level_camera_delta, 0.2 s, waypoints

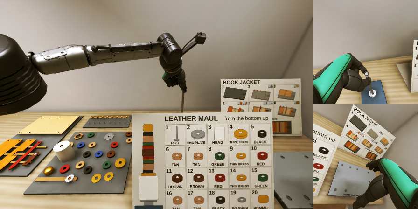R 446 214 191, 0 100 0, 33 1 95, 96, tips 15 -12 123, 21 106 124, 4 106 125, -13 107 122, -28 104 102. L 111 195 481, 46 88 10, 23 -1 -97, 0, tips 15 -37 124, 16 -57 125, 6 -45 63, -10 -43 56, -22 -42 50. Base. Camera 465, 0 49 87, 100 1 0

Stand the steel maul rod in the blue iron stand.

R500500500 L504503500501501500500t502490496i502509496m500500500r500500501l500500500 B500500500
